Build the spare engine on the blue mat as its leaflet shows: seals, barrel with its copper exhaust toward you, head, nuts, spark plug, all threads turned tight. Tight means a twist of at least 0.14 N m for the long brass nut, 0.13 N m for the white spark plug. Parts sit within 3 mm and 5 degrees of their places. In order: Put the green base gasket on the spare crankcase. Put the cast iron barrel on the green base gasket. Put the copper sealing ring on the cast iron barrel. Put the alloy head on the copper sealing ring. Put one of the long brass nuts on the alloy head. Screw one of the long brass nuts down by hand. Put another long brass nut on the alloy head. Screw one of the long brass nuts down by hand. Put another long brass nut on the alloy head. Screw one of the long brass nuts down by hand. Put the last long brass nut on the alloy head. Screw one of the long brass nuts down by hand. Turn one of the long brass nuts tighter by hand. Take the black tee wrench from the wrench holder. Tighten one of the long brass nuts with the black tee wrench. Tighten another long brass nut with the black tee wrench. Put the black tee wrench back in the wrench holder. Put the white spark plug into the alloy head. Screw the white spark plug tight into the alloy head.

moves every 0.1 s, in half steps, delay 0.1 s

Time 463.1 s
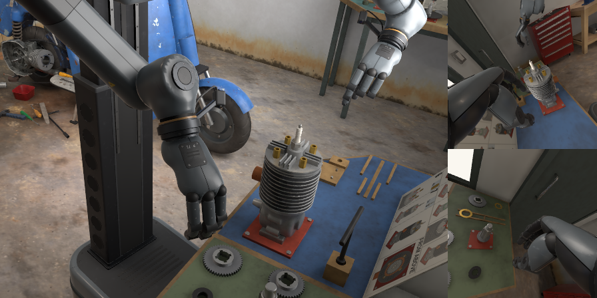C534 R503624386500600501548501412028t517524624i526569625m506569625r485569621e419522415 L589614487476597492530515594035t516489623i527419625m506456575r487459566e573550591

L543512540502454506500
L533508530502466506500
L522504519502478503500
L509504508501488502500
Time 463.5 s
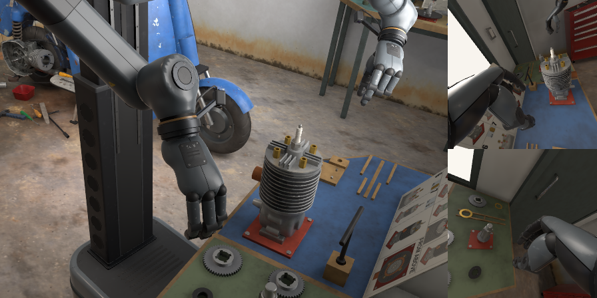C534 R503624386500600501548501412028t517524624i526569625m506569625r485569621e419522415 L597616495475596486499514599038t516491623i527417625m506456575r487459566e571546599

L502502503
hold
hold
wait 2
L500500500
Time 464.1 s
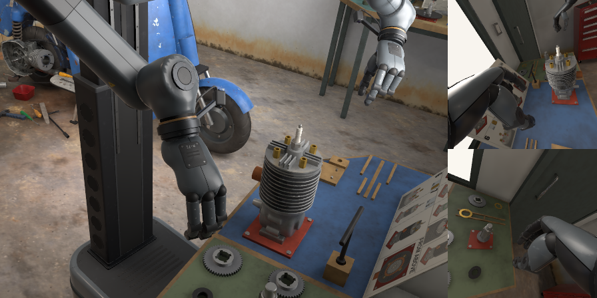C534 R503624386500600501548501412028t517524624i526569625m506569625r485569621e419522415 L598617495475596485495514599038t516491623i527417625m506456575r487459566e570546599

L501500502
hold
hold
L500500500
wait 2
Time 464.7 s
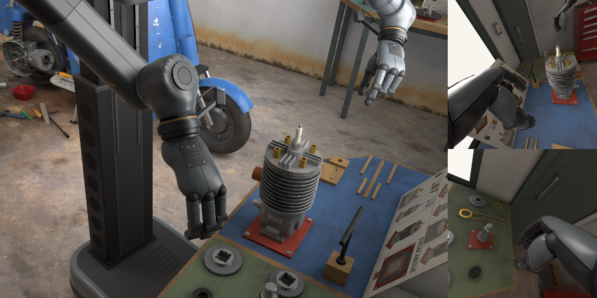C534 R503624386500600501548501412028t517524624i526569625m506569625r485569621e419522415 L598617496475596485495514599038t516491623i527417625m506456575r487459566e570546599

hold
hold
hold
hold
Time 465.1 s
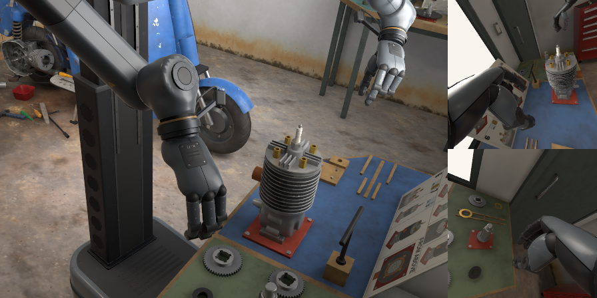C534 R503624385500600501548501412028t517524624i526569625m506569625r485569621e419522415 L598617496475596485495514599038t516491623i527417625m506456575r487459566e570546599

done
